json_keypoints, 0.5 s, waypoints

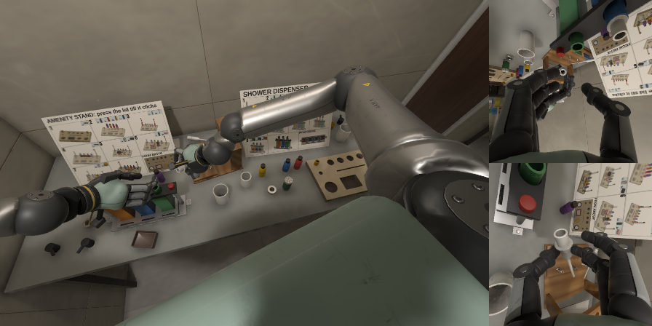R 562 -10 178, 55 40 -73, 79 3 61, 15, tips 0 -25 147, 23 25 146, 0 7 146, -23 25 147. L 495 115 254, 47 -55 -69, 83 55 13, 34, tips 0 27 145, 23 -25 147, 0 -25 147, -23 -25 146. Base. Head -26 55. Camera 119 -30 744, 52 -25 -82, -43 -90 0
{"right": {"points": [495.4, -57.5, 265.6, 547.7, -10.2, 166.9, 575.4, -9.2, 188.2], "thumb": [0.0, -25.4, 146.7], "index": [23.0, 25.1, 146.4], "middle": [0.0, 7.3, 145.6], "ring": [-23.0, 25.1, 146.6]}, "left": {"points": [438.7, 180.5, 336.4, 517.3, 129.4, 256.9, 472.7, 99.8, 250.1], "thumb": [0.0, 26.8, 145.3], "index": [23.0, -25.0, 146.6], "middle": [0.0, -24.8, 146.8], "ring": [-23.0, -25.2, 146.3]}, "base": [0.0, 0.0, 0.000], "head": [-0.446, 0.959]}

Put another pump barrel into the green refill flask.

{"right": {"points": [463.5, -71.8, 254.8, 536.2, -4.2, 186.7, 549.3, -5.0, 203.0], "thumb": [0.0, -22.0, 146.6], "index": [23.0, 25.6, 146.4], "middle": [0.0, 1.4, 143.1], "ring": [-23.0, 25.0, 146.2]}, "left": {"points": [436.2, 130.8, 290.1, 524.3, 70.0, 229.6, 484.0, 34.1, 231.0], "thumb": [0.0, 26.5, 145.3], "index": [23.0, -24.6, 146.5], "middle": [0.0, -24.4, 146.7], "ring": [-23.0, -25.3, 146.3]}, "base": [0.1, -0.1, 0.000]}
